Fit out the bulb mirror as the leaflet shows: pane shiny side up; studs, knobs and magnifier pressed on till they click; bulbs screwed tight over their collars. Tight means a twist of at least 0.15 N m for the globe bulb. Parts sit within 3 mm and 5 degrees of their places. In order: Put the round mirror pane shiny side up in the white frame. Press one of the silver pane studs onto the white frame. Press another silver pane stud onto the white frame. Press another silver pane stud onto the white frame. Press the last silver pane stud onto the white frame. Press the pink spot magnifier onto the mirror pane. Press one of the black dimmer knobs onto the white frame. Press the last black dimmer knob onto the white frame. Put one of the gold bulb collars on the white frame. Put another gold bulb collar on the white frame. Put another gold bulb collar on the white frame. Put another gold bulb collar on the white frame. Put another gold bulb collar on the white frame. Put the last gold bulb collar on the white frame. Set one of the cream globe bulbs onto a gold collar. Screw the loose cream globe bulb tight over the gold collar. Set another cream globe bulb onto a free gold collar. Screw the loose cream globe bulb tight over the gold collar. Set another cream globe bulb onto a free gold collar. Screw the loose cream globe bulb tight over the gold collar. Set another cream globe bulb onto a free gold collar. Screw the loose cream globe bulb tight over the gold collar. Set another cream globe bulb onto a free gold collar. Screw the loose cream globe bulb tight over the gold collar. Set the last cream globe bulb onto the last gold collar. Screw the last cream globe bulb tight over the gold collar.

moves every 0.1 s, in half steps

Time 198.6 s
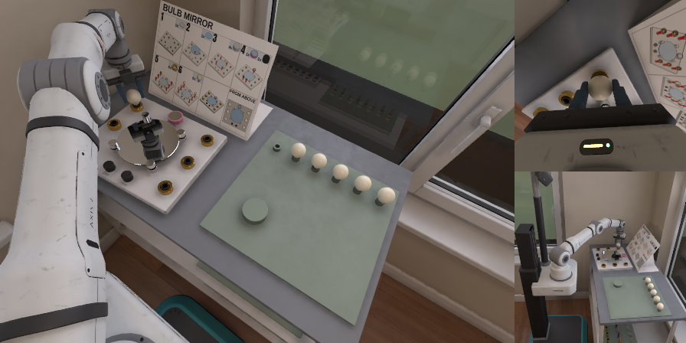C556 R411653418500600500587500549043e432571330

hold
hold
R502498499500492500500
R502498499500454500500
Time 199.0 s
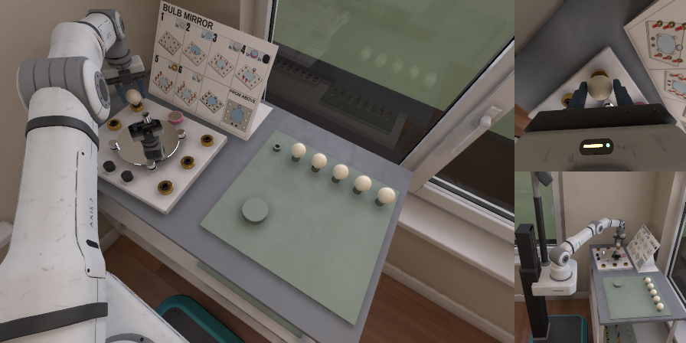C556 R411653418500600500587500550053e433571330

R500498500502412499500
R498500501502390499500
R497498500499386498500
R499498498499388498500
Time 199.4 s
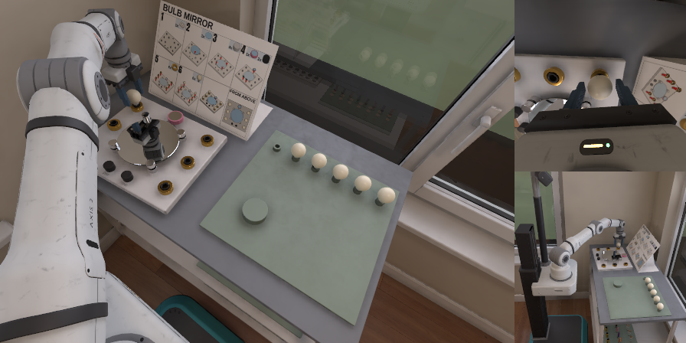C556 R411653418500600500535500593057e432571330

R500500500500388500500
R502500499500388500500
R500500500500388500500
R500500500500388500500
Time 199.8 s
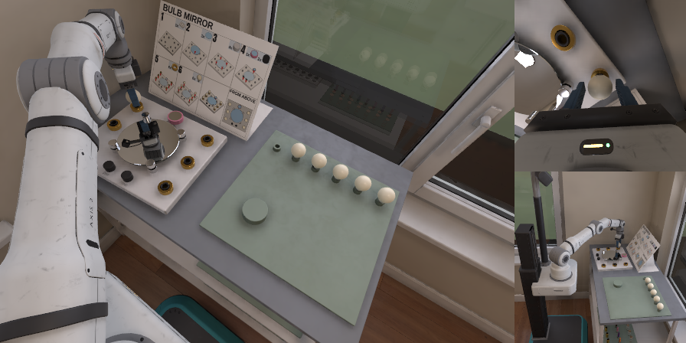C556 R411653418500600500446500584057e432571330

R500500500502386499500
R500500500502386499500
R499498498499388498500
R499498498499388498500
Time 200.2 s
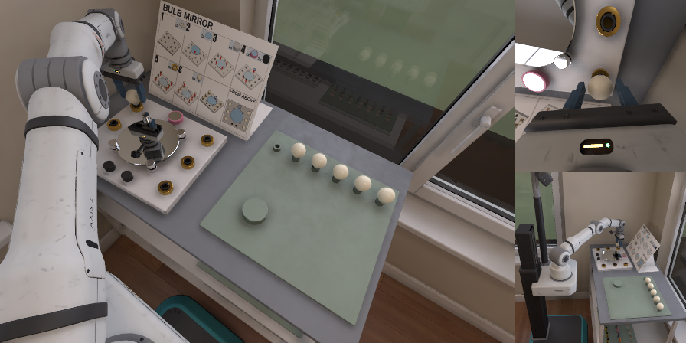C556 R411653418500600500402500517057e432571330

R500500500500388500500
R500500500500388500500
R500500500500388497500
R500500500500388497500
